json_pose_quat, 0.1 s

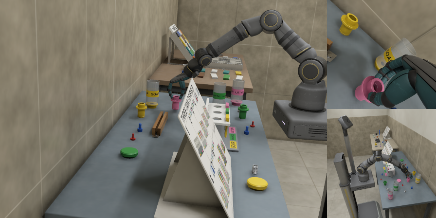R 609 -114 71, 0 0 -100, 96 -27 0, 24, tips 13 19 104, 20 56 105, 5 56 105. Base. Camera 610 1642 539, 3 -96 -29, -100 -5 6
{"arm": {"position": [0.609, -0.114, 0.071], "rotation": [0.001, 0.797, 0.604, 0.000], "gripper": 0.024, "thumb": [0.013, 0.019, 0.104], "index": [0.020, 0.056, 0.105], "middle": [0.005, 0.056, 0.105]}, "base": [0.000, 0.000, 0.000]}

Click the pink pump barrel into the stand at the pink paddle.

{"arm": {"position": [0.590, -0.090, 0.113], "rotation": [0.000, 0.826, 0.564, 0.000], "gripper": 0.009, "thumb": [0.014, 0.034, 0.101], "index": [0.019, 0.051, 0.104], "middle": [0.005, 0.048, 0.102]}}
